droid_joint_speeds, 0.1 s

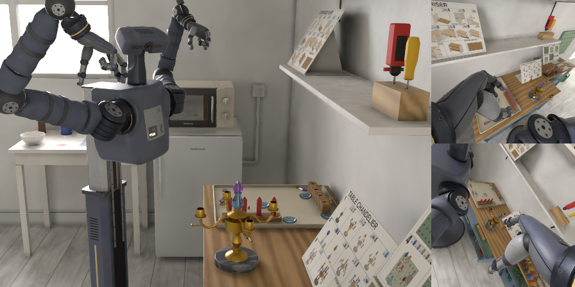R joints 50 118 2 95 155 -111 -33, 195 -405 647, 0 0 -100, 50 87 0, 96, tips 15 -12 123, 24 106 124, 6 107 125, -10 40 66, -21 39 60. L joints 82 126 -8 101 148 -107 49, 118 381 686, 17 -62 -77, -97 -26 -1, 27, tips 15 -18 124, 15 -76 125, 6 -44 74, -10 -40 66, -21 -39 59. Torso joints 743. Base. Camera 1001 -1497 829, -38 89 -26, 92 39 1

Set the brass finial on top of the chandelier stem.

[0.00, 0.00, 0.00, 0.00, 0.00, 0.00, 0.00, 0.00, 0.000, 0.000, 0.000, 0.000, 0.000, 0.000, 0.000, 0.000, 0.000, 0.000, 0.000, 0.000, 0.000, 0.000, 0.000, 0.00, 0.00, 0.00, 0.00, 0.00, 0.00, 0.00, 0.72, 0.000, 0.000, 0.000, 0.000, 0.000, 0.000, 0.000, 0.000, 0.000, 0.000, 0.000, 0.000, 0.000, 0.000, 0.000, 0.000, 0.000, 0.000, 0.45]
